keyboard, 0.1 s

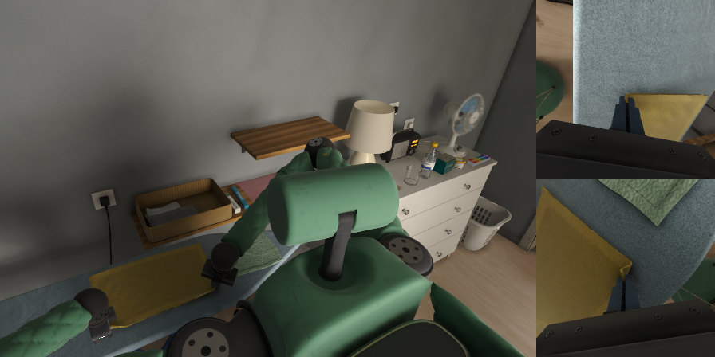R -144 968 831, -20 94 28, 95 26 -16, 3. L -460 967 647, -15 94 31, -47 -34 81, 3. Base. Camera 975, 2 53 85, 100 -4 0

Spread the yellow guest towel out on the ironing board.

R> d1 s2 x3 L> d1 x3
